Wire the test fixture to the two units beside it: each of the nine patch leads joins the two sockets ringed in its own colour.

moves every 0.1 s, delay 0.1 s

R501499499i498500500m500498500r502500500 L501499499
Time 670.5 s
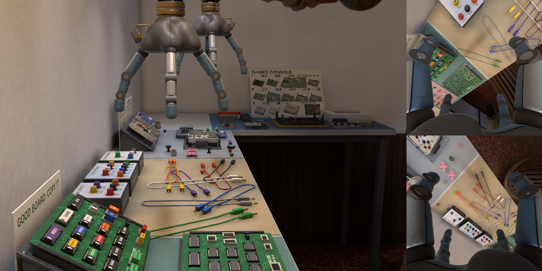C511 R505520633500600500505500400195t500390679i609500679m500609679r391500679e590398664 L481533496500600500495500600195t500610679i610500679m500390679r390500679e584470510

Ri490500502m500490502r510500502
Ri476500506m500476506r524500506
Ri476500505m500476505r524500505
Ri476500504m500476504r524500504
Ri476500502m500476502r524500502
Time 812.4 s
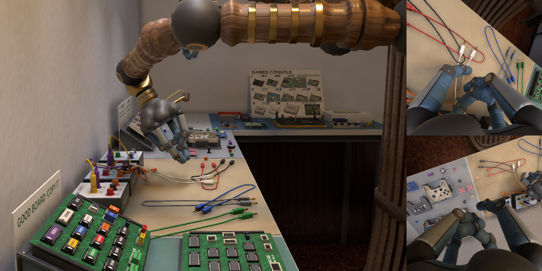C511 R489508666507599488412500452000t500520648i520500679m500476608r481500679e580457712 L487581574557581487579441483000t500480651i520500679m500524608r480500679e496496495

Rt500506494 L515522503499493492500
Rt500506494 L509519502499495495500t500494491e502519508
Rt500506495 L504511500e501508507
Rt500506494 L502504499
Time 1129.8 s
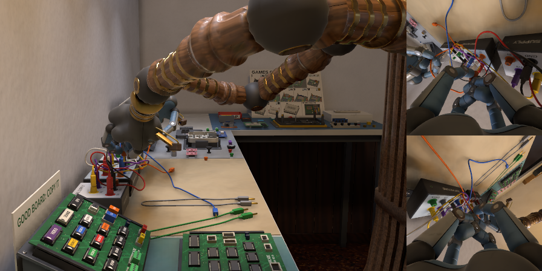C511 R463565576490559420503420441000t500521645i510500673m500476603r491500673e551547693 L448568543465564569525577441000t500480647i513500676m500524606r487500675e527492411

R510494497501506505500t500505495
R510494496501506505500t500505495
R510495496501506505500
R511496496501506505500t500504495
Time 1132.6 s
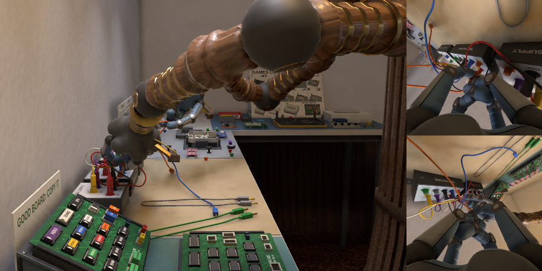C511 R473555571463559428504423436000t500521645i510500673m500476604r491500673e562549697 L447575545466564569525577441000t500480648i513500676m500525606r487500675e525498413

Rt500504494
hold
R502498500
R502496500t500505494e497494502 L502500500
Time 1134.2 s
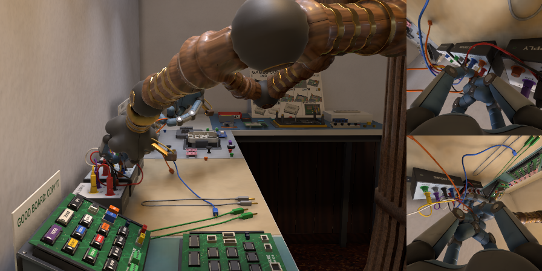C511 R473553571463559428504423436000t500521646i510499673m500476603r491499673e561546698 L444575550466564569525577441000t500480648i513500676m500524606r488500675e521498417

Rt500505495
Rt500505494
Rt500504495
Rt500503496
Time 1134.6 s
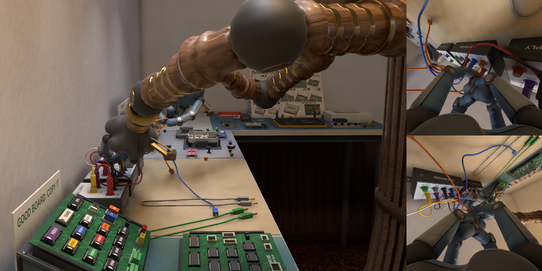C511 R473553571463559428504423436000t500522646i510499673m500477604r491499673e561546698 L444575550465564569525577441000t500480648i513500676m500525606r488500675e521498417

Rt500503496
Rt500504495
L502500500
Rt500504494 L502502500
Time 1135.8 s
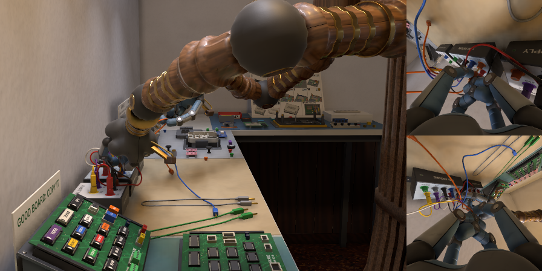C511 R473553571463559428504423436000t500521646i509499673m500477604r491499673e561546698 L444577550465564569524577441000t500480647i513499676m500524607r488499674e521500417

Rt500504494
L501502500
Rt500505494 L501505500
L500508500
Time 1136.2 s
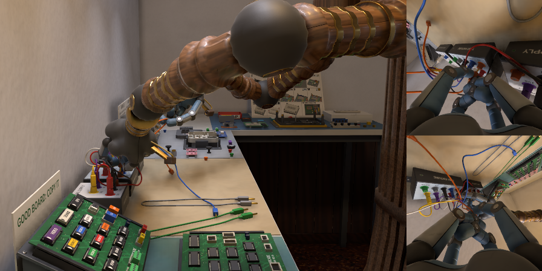C511 R473553571463559428504423436000t500521645i509499673m500476603r491499673e561546698 L444577550465564569524577441000t500480647i513499676m500524606r488498674e521500417

Rt500505494 L500509500
L501507500e498504503
Rt500504495 Le497502504
Rt500503495 L500503501
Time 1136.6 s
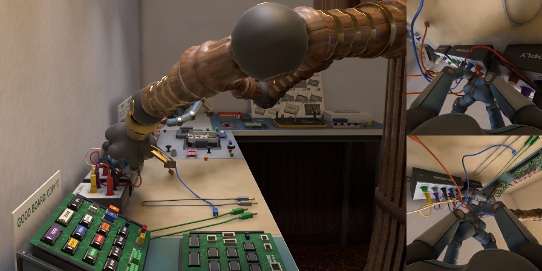C511 R473553570463559428504423436000t500522645i509499673m500477604r491499674e561546698 L444579550465563569524577441000t500480648i514496676m500525606r488496674e521501417

L500502501
Rt500504495 L501501501
Rt500504494
hold
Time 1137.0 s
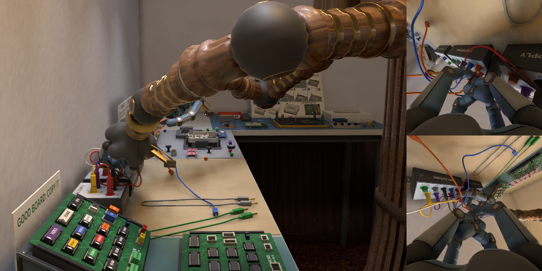C511 R473553571463559428504423436000t500521645i509499673m500476604r491499674e561547698 L444579550465563569524577441000t500480647i514497676m500524606r488497674e521501417

Rt500505494
hold
Lt500494494i510500500r490500500
Rt500505495 Lt500494495
hold
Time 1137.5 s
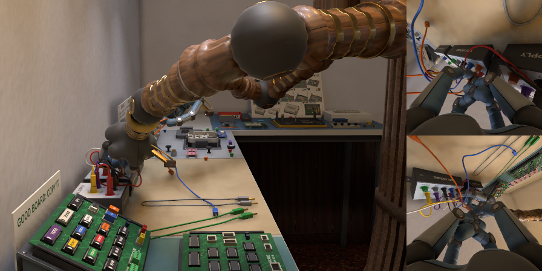C511 R473553571463559428504423436000t500521646i509499673m500476603r491499674e561547698 L444579550465563569524577441000t500480648i514497675m500525606r488497673e521501417

Rt500504495 Lt500495496i510500500r489501501
Rt500503496 Lt500495495i503502502r493503505
Lt500494492i499502503r499503504
Rt500504495 Li493503501r504504502
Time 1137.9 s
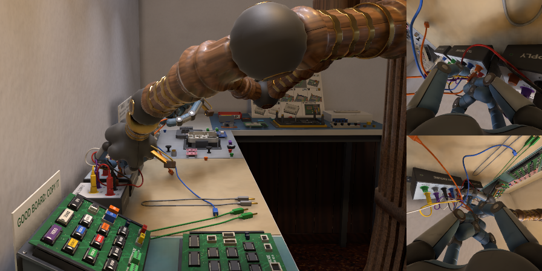C511 R473553571463559428504423436000t500521646i509499673m500477604r491499674e561547698 L444580550465564569524577441000t500480649i525498676m500524607r480496673e521501417

Li495502502r502503503
Rt500504494 Lr499502503
Lt500494494r497502504
Rt500505494 Lr496502504
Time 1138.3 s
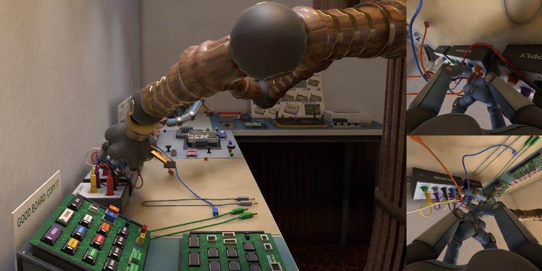C511 R473553571463559428504423436000t500521646i509499673m500476603r491499674e561547698 L444580550465564569524577441000t500479648i520500678m500524606r484498675e521501417

Lt500495494
Rt500505494 Lt500495495
Rt500504495
Rt500503495
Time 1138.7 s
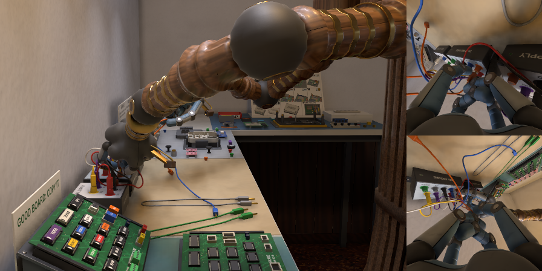C511 R473553570463559428504423436000t500522645i509499673m500477604r491499674e561547698 L444579549465564569524577441000t500480649i520500678m500524606r484499677e521501417

L501498502499500499500t500494492
R502499501t500504495 L501492502497500498500t500494491
R502500501t500504494 L500489503494501497500t500494492
R502500501e499500499 L500489504490501495500e485471519
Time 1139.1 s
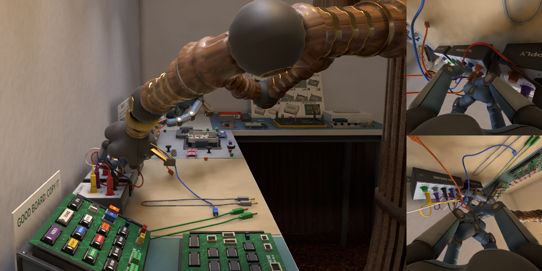C511 R473553571463559428504423436000t500521645i509499673m500476604r491499673e561547698 L444578550467567567526575439000t500480647i520500678m500524606r483499677e519496419

R501501501 L500490504488501493500e482468525
R501501501t500505494 L500491503486501492500t500494494
R501501500t500505495 L500492503486501492500t500494495
R501501500t500505495 L499493503487501493500
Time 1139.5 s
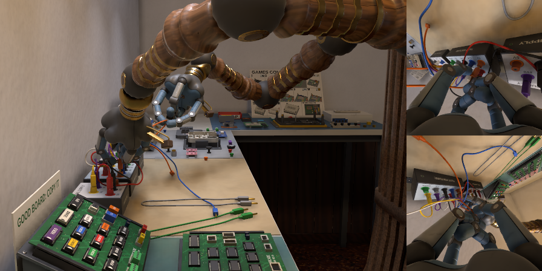C511 R473554571463559428504423436000t500521645i509500673m500476603r491500673e561547698 L443575551475581553532559426000t500480649i520500679m500525606r481500678e513483430

L500494503489501494500t500494494
R501500500t500504495 L500496503491501495500t500494494
R501501500t500503495 L500497502494501497500t500494492
R501501500 L501498501497500499500t500494491
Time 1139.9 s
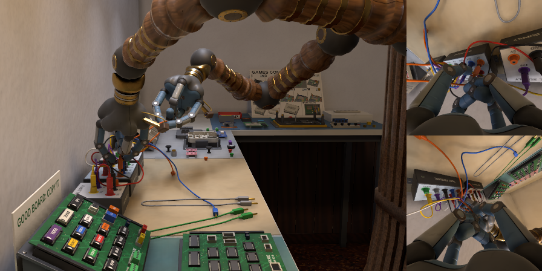C511 R473555571463559428504423436000t500522646i509500673m500477604r491500673e562547698 L443573551483590541535544417000t500480650i520500679m500524607r481500679e508479439

Rt500504495
Rt500504494
Lt500494494
R501500499
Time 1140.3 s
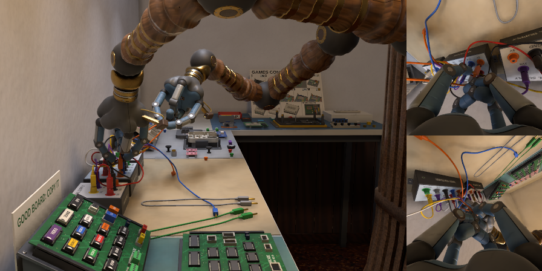C511 R473555571463559428504423436000t500522645i509500673m500476604r491500673e562548698 L443573552483590539535543417000t500480648i520500679m500524606r481500679e508478439

Rt500505494 Lt500495495
Rt500505495 L501499499t500495495
Rt500505495
L501499498
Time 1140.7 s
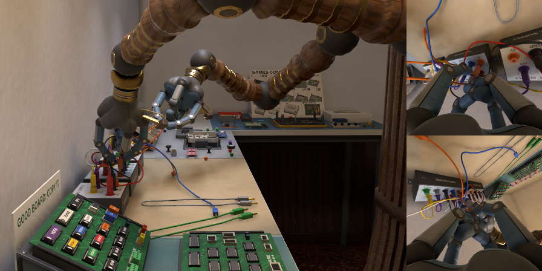C511 R473556571463559428504423436000t500522646i509500673m500476604r491500673e562548698 L443573552483590539535543417000t500480649i520500679m500524606r481500679e508478439

Rt500504495 Lt500494492
Rt500503495 Lt500494492
Lt500494492
Rt500504495
Rt500504494 L501499499t500494494
L501499498
L502499497t500495495
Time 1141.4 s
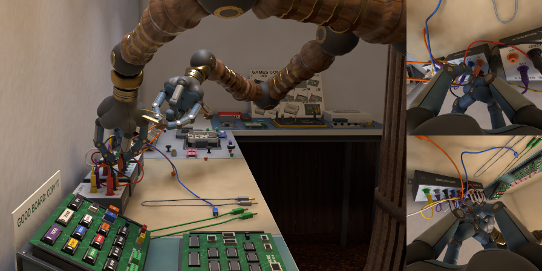C511 R473556571463559428504423436000t500522645i509500673m500476604r491500673e562548698 L443573551483590539535543417000t500480648i520500679m500524606r481500679e508478439

Rt500505494 L502499498t500495495
Rt500505495 Lt500495495e498500504
Rt500505495
Lt500494492
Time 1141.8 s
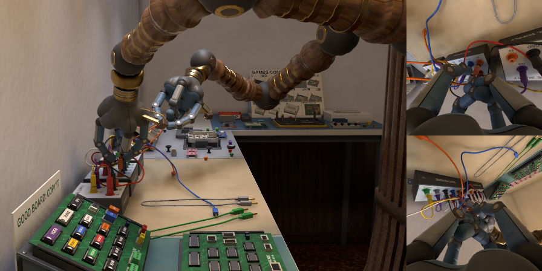C511 R473556571463559428504423436000t500522646i509500673m500476604r491500673e562548698 L443573551483590539535543417000t500480649i520500679m500524607r481500679e508477439

Rt500504495
Rt500503495 Lt500494492
hold
Rt500504495 Lt500494494i490500499r510500499
Rt500504494 Li480500488r520500488
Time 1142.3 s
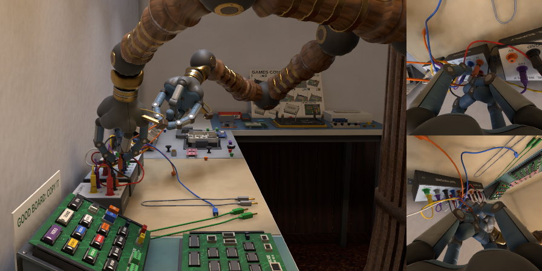C511 R473556571463559428504423436000t500521645i509500673m500476604r491500673e562548698 L443573551483590539535543417000t500479647i520500679m500524606r481500679e508477439

Lt500495495i480500488r520500488
Lt500495495i480500487r520500487
Rt500505494 Lt500495495i481500486r519500486
Rt500505495
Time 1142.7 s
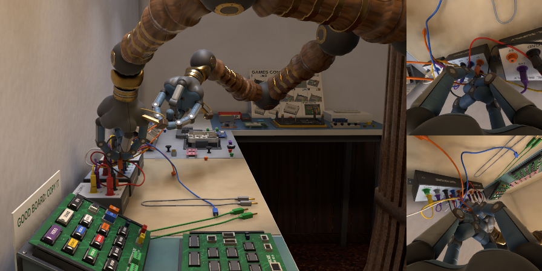C511 R473556571463559428504423436000t500521645i509500673m500476603r491500673e562548698 L443573551483590539535543417000t500480649i511500675m500524606r490500675e508477439

Rt500505495 Lt500494492i481499486
L501500499500500500500
Rt500504495 Lr518500487
Rt500503495 L501499499
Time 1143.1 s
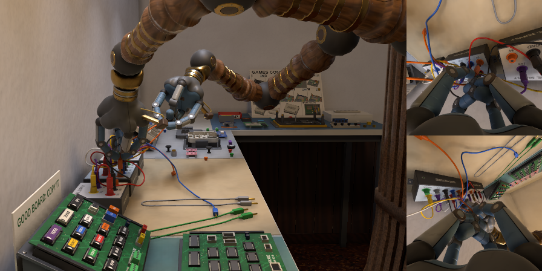C511 R473556571463559428504423436000t500522645i509500673m500477604r491500673e562548698 L443573551484591539535542417000t500479647i511499675m500524606r490499674e508477439

hold
Rt500504495
Rt500504494
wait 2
Rt500505494
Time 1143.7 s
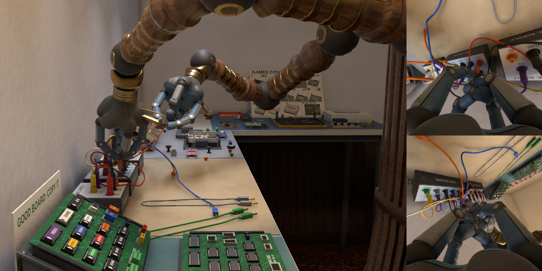C511 R473556571463559428504423436000t500521645i509500673m500476603r491500673e562548698 L443573551484591539535543417000t500480648i511500675m500524606r490500674e508477439

Rt500505495
Rt500505495 L501503498
L501509498
Rt500504495 L502515497
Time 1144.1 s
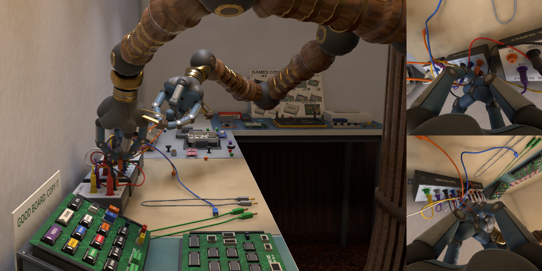C511 R473556571463559428504423436000t500522645i509500673m500477604r491500673e562548698 L443574551483590540535543417000t500479647i511498674m500524606r490498674e508478439

R501499499t500503495 L502520497
L502521497t500495495e497512503
Rt500504495 L502525497t500495495e496512505
Rt500504494 L501529498t500495496
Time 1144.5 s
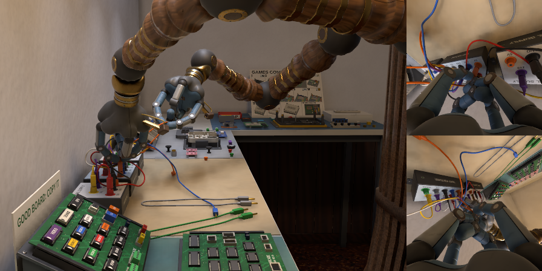C511 R473555571463559428504423436000t500521645i509500673m500476604r491500673e562548698 L444576550482590540534544417000t500479648i511493672m500525606r490492672e509480438

L501531498t500495496
L501531499
Rt500505494
Rt500505495
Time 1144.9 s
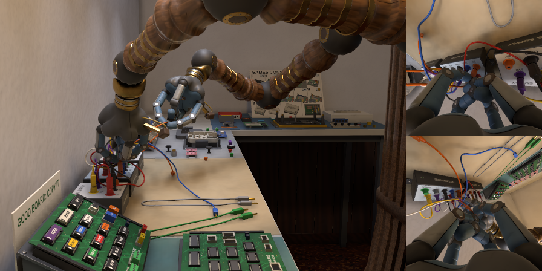C511 R473555571463559428504423436000t500521645i509500673m500476603r491500673e562548698 L444577549482589542534546418000t500479648i512489671m500524606r491489671e509481437

Rt500505495
hold
Rt500504495 L501523502
Rt500503495 L500512504
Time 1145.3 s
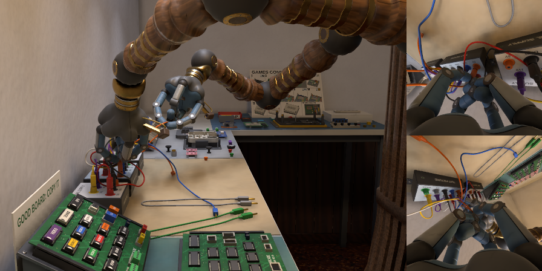C511 R473555571463559428504423436000t500522645i509500673m500477604r491500673e562548698 L444577549482589542534545418000t500479648i512489672m500524606r491489671e509481437

L500503505e495496511
Rt500504495 L500498504e496492510
Rt500504494 L501497503
L502498501i480502487r518503488
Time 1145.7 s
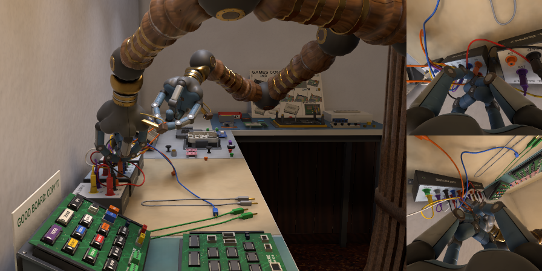C511 R472556572463559428504423436000t500522645i509500673m500476604r491500673e562548698 L443575551484590540535543417000t500480650i511498674m500524607r491498673e508479439

Lt500494492
Rt500505494 Lt500494491i480499487r518500487
Rt500505495
Rt500505495 Lt500494493
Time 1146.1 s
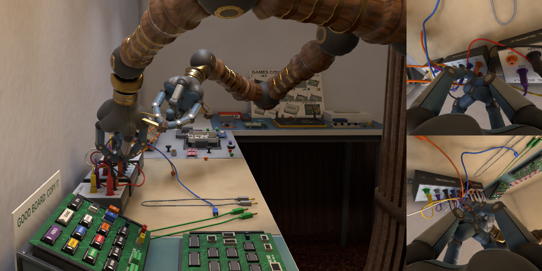C511 R473555571463559428504423436000t500521645i509500673m500476603r491500673e562548698 L443575551484590539535543417000t500480647i511498674m500524606r491497673e508478439

hold
Rt500504495
Rt500503495
hold
Rt500504495
Rt500504494
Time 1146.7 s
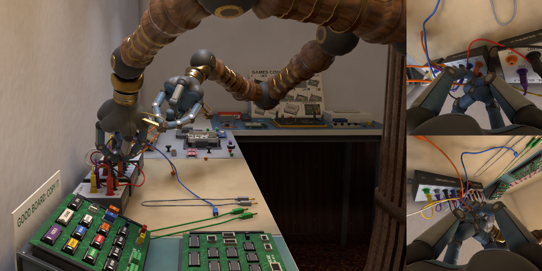C511 R473555571463559428504423436000t500521645i509500673m500476604r491500673e562548698 L443575551484591539535543417000t500480648i511497674m500524606r491497673e508478439

Li502500498r496500499
Lt500494493i510500501r490500501
Rt500505494
Rt500505495 L501500499i510501500r490500500
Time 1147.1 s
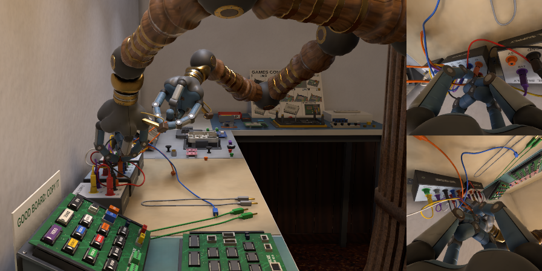C511 R473555571463559428504423436000t500521645i509500673m500476603r491500673e562548698 L443575551484591539535542417000t500480648i517497674m500524606r484497673e508478439

Rt500505495 Li507501503r493501503
Lt500494494i502502504r497502504
Rt500504495 Lt500495495i497502502r503502502
Rt500503495 Lt500495495i496502502r503502502
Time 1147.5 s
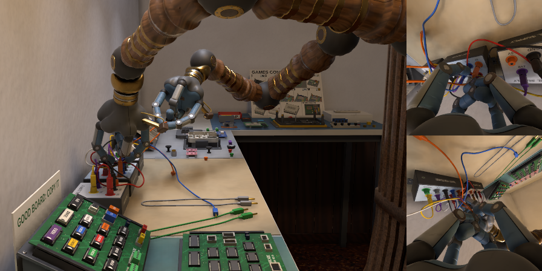C511 R473555571463559428504423436000t500522645i509500673m500477604r491500673e562548698 L443575551484591539535543417000t500480649i522499677m500525606r479499677e508478439

Lt500495495i498501501r501501502
Rt500504495
Rt500504494 Lt500494492i500500501
Lr500500501
hold
Rt500505494
Rt500505495 L502498499t500494494
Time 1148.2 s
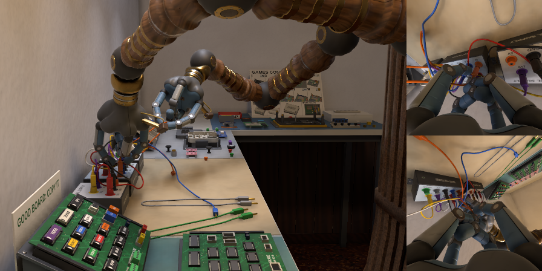C511 R473556571463559428504423436000t500521645i509500673m500476603r491500673e562548698 L443575550484591539535542417000t500480648i520500679m500524606r480500679e508478439

Rt500505495 L505495492499500500500
L508489484498500499500t500495495
Rt500504495 L510481477494500497500t500495495
Rt500503495 L513475472491499495500e506474499
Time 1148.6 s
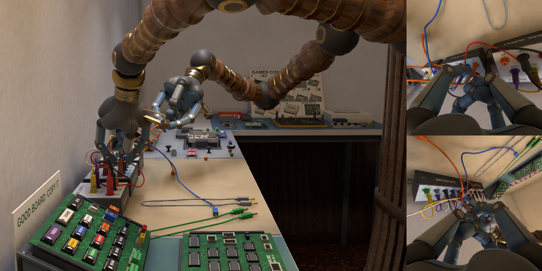C511 R473556571463559428504423436000t500522645i509500673m500477604r491500673e562548698 L446571544485593535536538415000t500480650i520500679m500525606r480500679e511474436

R501502500 L516472468491496494500t500494494e510470495
R501505500500499499500t500504495 L519472465493494494500t500494492e514473489
R501506499t500504494 L520473463494492493500t500494491e516477486
R500506499 L520474462495490492500e516488482
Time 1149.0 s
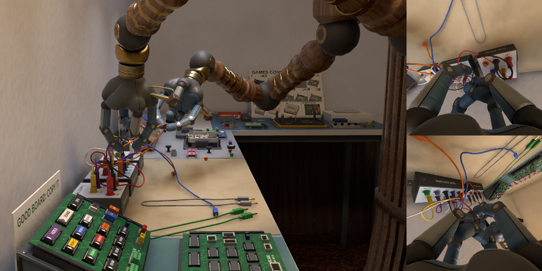C511 R473557571464559427504423436000t500521645i509500673m500476604r491500673e562548698 L453561531490596524544526414000t500480649i520500679m500524607r480500679e515463432

R500506500 L520474462497489492500t500494493e517498477
R500506500500499499500t500505494 L520474462497489492500e519497476
R500506499t500505495 L520474462497490492500t500494494e518503476
R500507499501499499500t500505495 L520475463498489492500t500495495e520502476
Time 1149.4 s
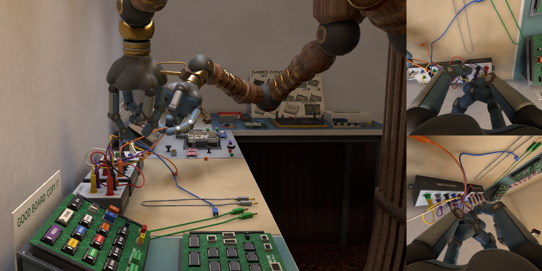C511 R472560572465559427504423436000t500521645i509500673m500476603r491500673e563549698 L461549514497598518560516422000t500480648i520500679m500524606r480500679e525458422

R499507500501499499500 L520476462499489492500e521504476
R499506500500499499500t500504495 L520475461499489492500t500495495e521507476
R500506500500499499500t500503495 L520475461499488492500t500494494
R500506500500499499500 L521475462500488492500t500494492
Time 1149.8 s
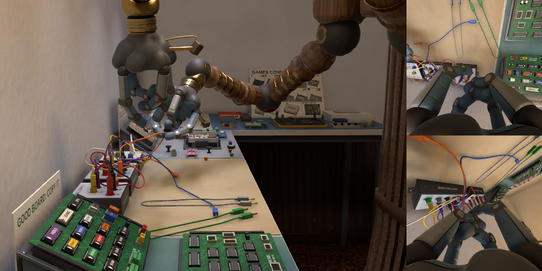C511 R472564572467560427503423436000t500522645i509500673m500477604r491500673e563550697 L471537495506598517576507435000t500480650i520500679m500524607r480500679e538458407

R500506500500499499500t500504495 L521475463500488492500t500494491e525502479
R499506500500499499500t500504494 L521475462500488492500e524508479
R498507500501499499500 L520476461501488492500t500494493e526501482
R499507500501498499500 L520476461501488492500
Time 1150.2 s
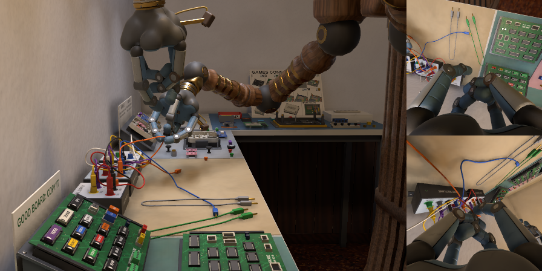C511 R471567572470560426503423436000t500521645i509500673m500476603r491500673e562551696 L480527478513597520587499451000t500480647i520500679m500524606r480500679e551458398

R499506500t500505494 L521475461502488493500t500494495
R499506501500499499500t500505495 L521475462502488493500e530493487
R499505501t500505495 L520476463502488493500t500495495e528491490
R499505501500499499500 L519478465502488493500e526493492
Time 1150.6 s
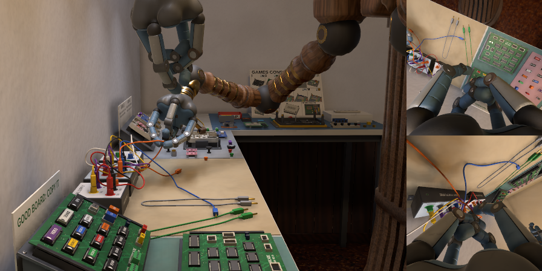C511 R470570572472561426504424436000t500522645i509500673m500476604r491500673e562551696 L489516462518595526594491467000t500480650i520500679m500524606r480500679e566454391

Rt500504495 L517481469502490494500e523496493
Rt500503495 L513484475502492496500t500494492e518497495
L508490486501495497500t500494491
Rt500504495 L504497496
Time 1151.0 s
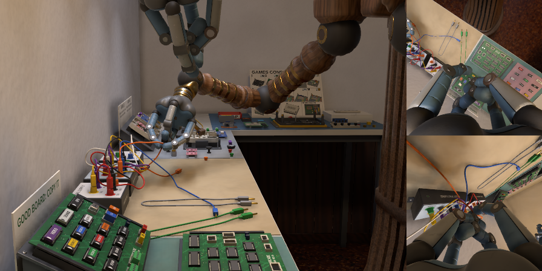C511 R470571572473561426503423436000t500521645i509500673m500476604r491500673e561551696 L494509451520593531597486479000t500480648i520500679m500524607r480500679e576453388

Rt500504494 Lt500494493
hold
Lt500494495
R501499500t500505494
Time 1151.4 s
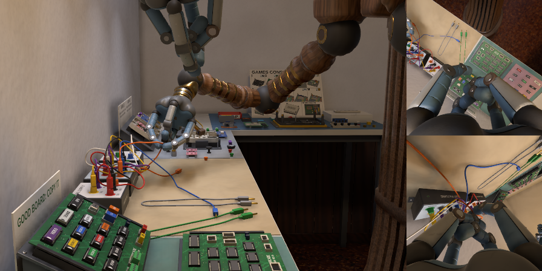C511 R470571572473561426503423436000t500521645i509500673m500476603r491500673e561551696 L494509451521593531597485479000t500480649i520500679m500524606r480500679e576453389

Rt500505495 L501498501t500495495
Rt500505495 L501498502
hold
Rt500504495 Lt500494492
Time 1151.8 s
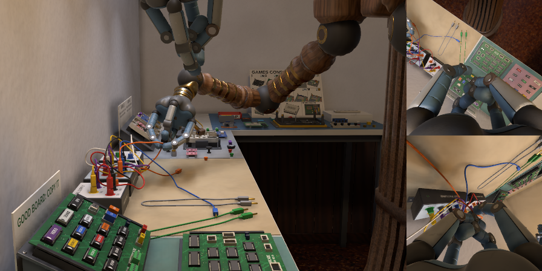C511 R470571572473561426503424436000t500522645i509500673m500477604r491500673e561551695 L494509451521593531597485479000t500480649i520500679m500524607r480500679e575452389

Rt500503495 Lt500494491
hold
Rt500504495i508500504r492500504 Lt500494493
Rt500504494
Lt500494495
Ri506500504r493500504
